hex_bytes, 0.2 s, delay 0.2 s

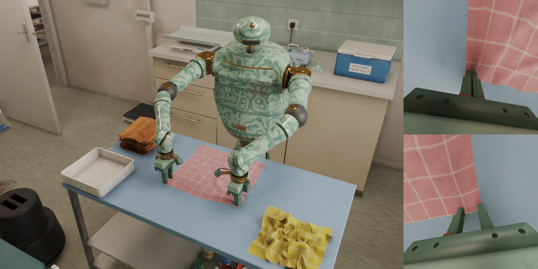R -168 988 1236, 1 100 0, -49 0 -87, 30. L 129 987 1077, -1 100 0, 48 0 88, 2. Base. Camera 1001, -1 52 85, 100 2 0

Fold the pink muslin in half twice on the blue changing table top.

8027EE7FA7F98047FECB7800800800800800800FAE800800800
